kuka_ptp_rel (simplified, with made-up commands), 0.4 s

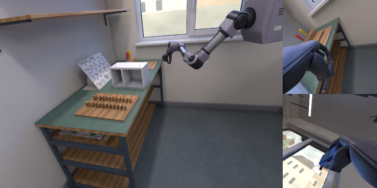R joints 54 4 137 7 -55 -13, 488 -268 1567, 98 -6 17, -15 23 96, 36, tips 15 22 124, 23 72 125, 5 73 124, -13 73 121, -33 69 109. L joints 10 40 98 30 -70 17, 528 507 927, 0 1 -100, -98 -20 -1, 3, tips 16 -33 108, 22 -57 110, 5 -45 64, -12 -43 57, -28 -39 52. Torso joints 479. Base. Camera -907 1026 1417, 87 -13 -47, -20 -97 -11

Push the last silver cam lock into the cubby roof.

R: GRIP(21.0)
L: PTP_REL {A1 -2.62, A2 5.80, A3 1.99, A4 -4.26, A5 -3.33, A6 17.55}
L: GRIP(0.0)
